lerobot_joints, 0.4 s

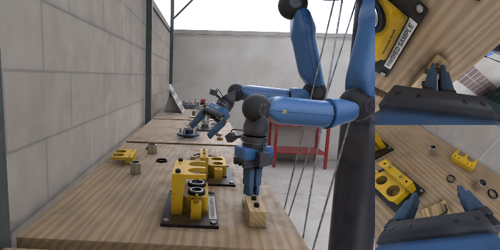R joints 22 -24 119 30 -56 117, 433 -257 137, 72 16 -67, 43 -86 26, 94. L joints 0 2 92 0 -94 101, 449 214 48, 0 -1 -100, -98 -18 0, 11. Torso joints 831. Base. Camera 862 969 348, -28 -95 -15, -96 28 3
{"right_j1.pos": 21.8, "right_j2.pos": -23.9, "right_j3.pos": 118.5, "right_j4.pos": 30.2, "right_j5.pos": -56.1, "right_j6.pos": 116.8, "right_grip.pos": 100, "left_j1.pos": -0.2, "left_j2.pos": 2.0, "left_j3.pos": 92.5, "left_j4.pos": 0.3, "left_j5.pos": -94.4, "left_j6.pos": 100.5, "left_grip.pos": 12, "t1.pos": 830.7, "forward.pos": 0.0, "left.pos": 0.0, "turn_left.pos": 0.0}

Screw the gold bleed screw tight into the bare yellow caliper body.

{"right_j1.pos": 21.9, "right_j2.pos": -23.9, "right_j3.pos": 118.5, "right_j4.pos": 30.3, "right_j5.pos": -56.1, "right_j6.pos": 116.8, "right_grip.pos": 100, "left_j1.pos": -6.5, "left_j2.pos": 2.7, "left_j3.pos": 97.9, "left_j4.pos": -0.2, "left_j5.pos": -100.6, "left_j6.pos": 111.9, "left_grip.pos": 9, "t1.pos": 830.7, "forward.pos": 0.1, "left.pos": -0.1, "turn_left.pos": 0.0}
